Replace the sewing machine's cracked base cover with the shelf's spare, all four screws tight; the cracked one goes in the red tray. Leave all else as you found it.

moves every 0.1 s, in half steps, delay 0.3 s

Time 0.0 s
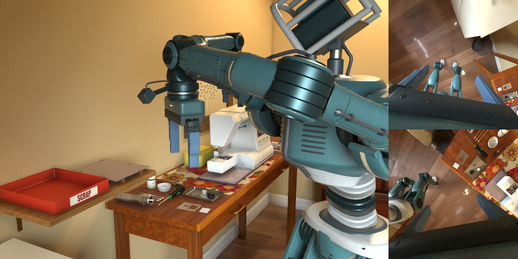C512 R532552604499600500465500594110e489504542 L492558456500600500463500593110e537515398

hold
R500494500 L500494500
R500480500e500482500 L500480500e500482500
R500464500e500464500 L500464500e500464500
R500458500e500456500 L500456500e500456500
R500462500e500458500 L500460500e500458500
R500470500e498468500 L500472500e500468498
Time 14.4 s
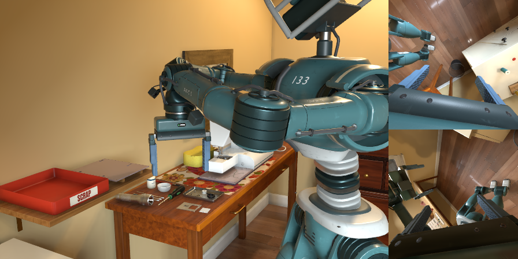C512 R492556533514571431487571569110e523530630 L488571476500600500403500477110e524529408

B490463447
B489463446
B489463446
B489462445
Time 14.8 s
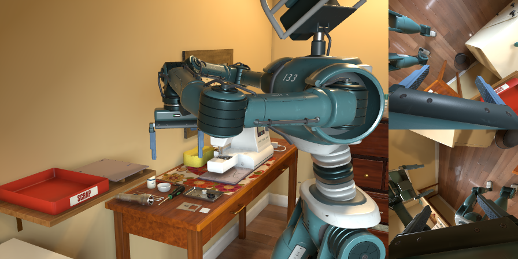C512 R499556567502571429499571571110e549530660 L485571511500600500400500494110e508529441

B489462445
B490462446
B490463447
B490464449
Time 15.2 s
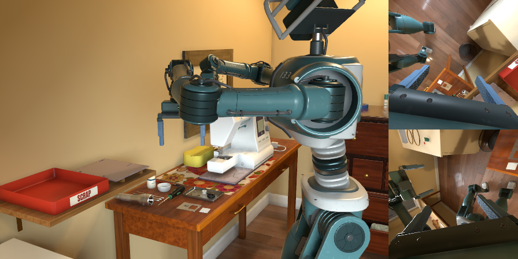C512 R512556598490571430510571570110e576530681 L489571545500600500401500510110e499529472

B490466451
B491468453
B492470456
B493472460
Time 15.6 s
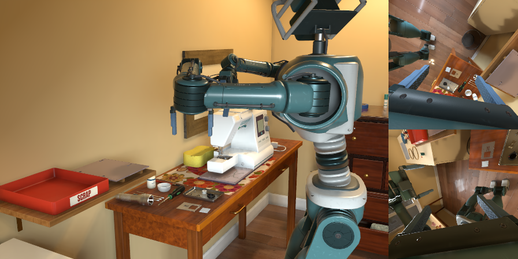C512 R528556626479571432521571567110e604531697 L497571577500600500403500526110e496529503

B493474463
B494477467
B495480471
B496483476
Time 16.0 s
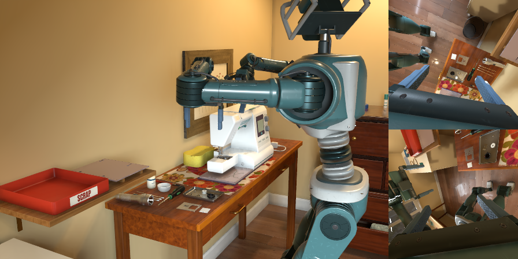C512 R544556645471571436529571564110e629531707 L507571601500600500407500538110e496529527

B497486481
B498490486
B498494491
B499497496
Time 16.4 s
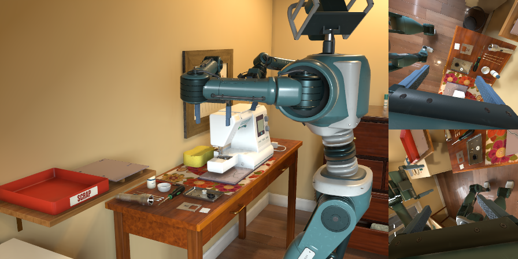C512 R555556656466571438534571562110e644531711 L515571614500600500411500545110e498529542

B506499499
B520498500
B535495501
B547493501
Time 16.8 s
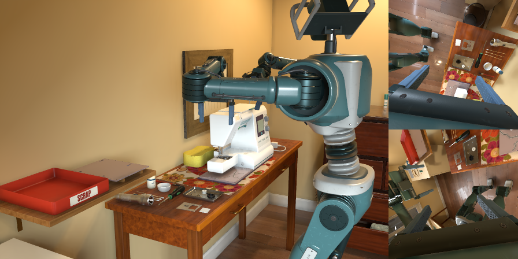C512 R557555658465571439535571561110e647531712 L516571617500600500411500546110e498529546

B553492501
B554493501
B549494501
B539495501
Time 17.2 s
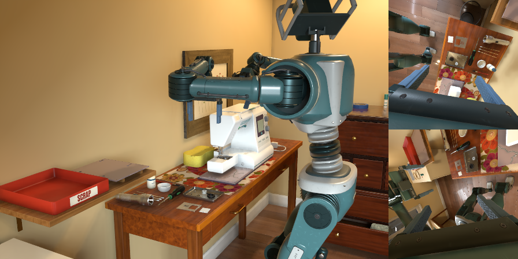C512 R541556670465571439535571561110e632530724 L501571629500600500411500546110e484529557

B524496501
B509498500
hold
hold
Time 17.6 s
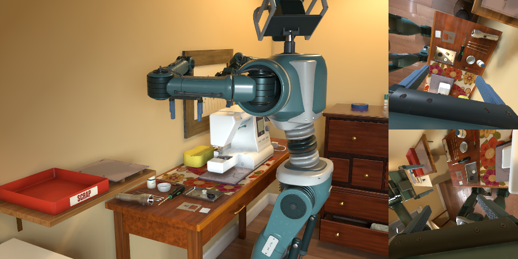C512 R526556681465571438535571561110e617530735 L486572640500600500411501546110e470529567

hold
hold
hold
hold
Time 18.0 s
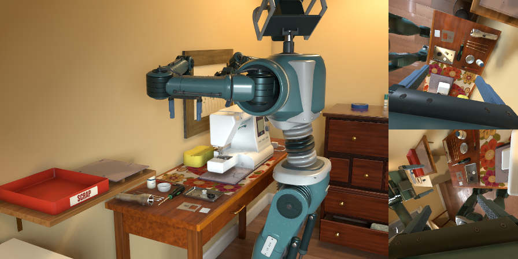C512 R527555680465571438535571561110e617530735 L487571639500600500411500546110e470529567

L493540507500500500490
L485580515500500500480
L484596520
L484592520500500500485
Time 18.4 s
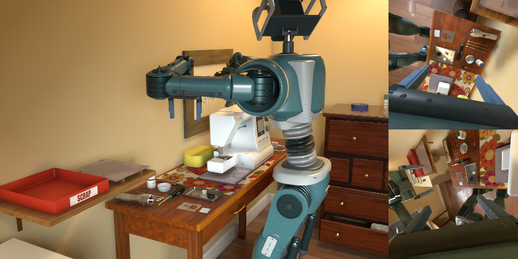C512 R527555680465571438535571561110e617530735 L486574640500600500411500546104e470530568

L484592518
L484592518502500500489e507542513
L484592518e507536513
L484590518500500502489
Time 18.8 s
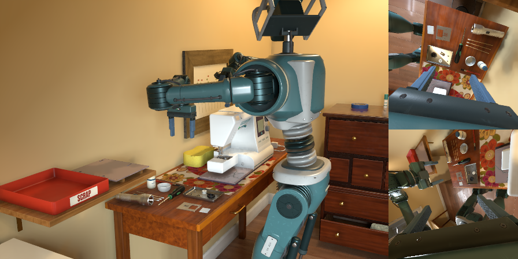C512 R527556681465571438535571561110e617530735 L482595644500600499411501546080e471541570

L486584517
L487574515
L491550511
L495526507502500500500
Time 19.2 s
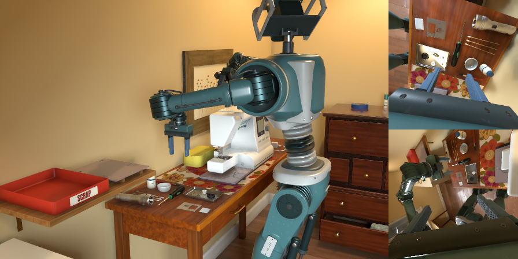C512 R527556681465571438535571561110e617531735 L479613647500600499411500546060e472547573

L498510502
hold
L500500500
hold
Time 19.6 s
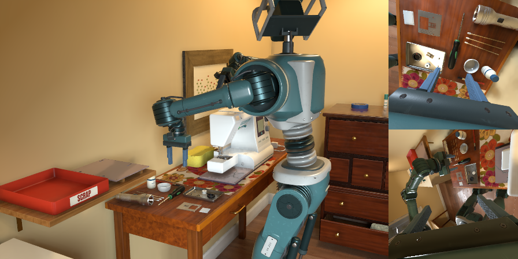C512 R527556681465571438535571561110e617531735 L478622650500600500411500546060e474553576

hold
L495534492500500500491
L492568483500500500481
L490582479e509532493
L490578483500502500489
L493566489
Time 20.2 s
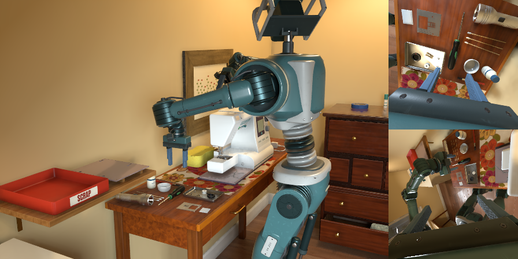C512 R527556681465571438535571561110e617531735 L477625649500600500411500546058e474555576

L497552492
L498540496
L498536498
L500534500
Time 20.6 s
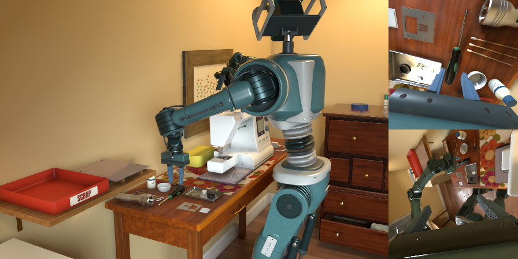C512 R527556681465571438535571561110e617530735 L475643645500600500412500547038e477563575

L500530502
L500520500
hold
hold
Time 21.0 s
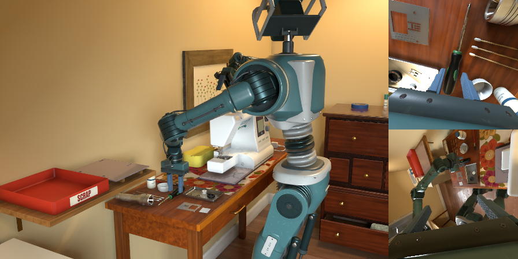C512 R527556681465571438535571561110e617530735 L475650645500600500412500547038e479566576

L500498500500500500462
hold
hold
hold
